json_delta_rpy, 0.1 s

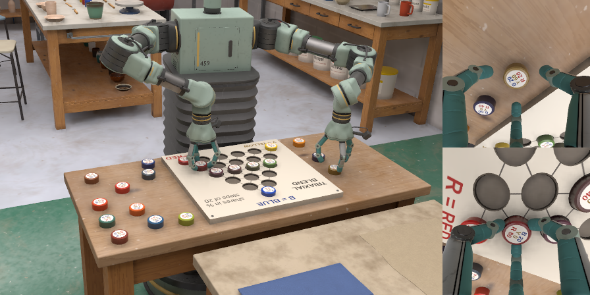R 420 -130 35, 0 0 -100, 99 14 0, 40, tips 0 -28 146, 25 14 146, -24 14 146. L 507 314 41, 0 0 -100, 99 -17 0, 78, tips 0 47 146, 41 -24 146, -41 -23 146. Base. Camera 2012 -536 853, -87 26 -42, 27 96 4

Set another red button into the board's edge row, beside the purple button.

{"right": {"grip": 0.17}}
